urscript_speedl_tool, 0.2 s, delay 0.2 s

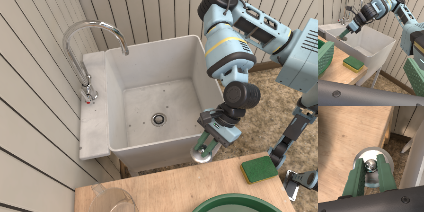R 81 645 260, -46 80 -38, -63 0 78, 19. L 486 466 18, -67 7 74, 74 -3 67, 110. Camera 1619, -6 83 55, 100 8 0

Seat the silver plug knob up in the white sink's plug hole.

speedl(in_tool([0.053, 0.154, -0.003, -0.24, -0.01, 0.34]), a=5) # right
rq_move(253) # right
speedl(in_tool([0.000, 0.000, 0.000, 0.00, 0.00, 0.00]), a=5) # left
rq_move(0) # left
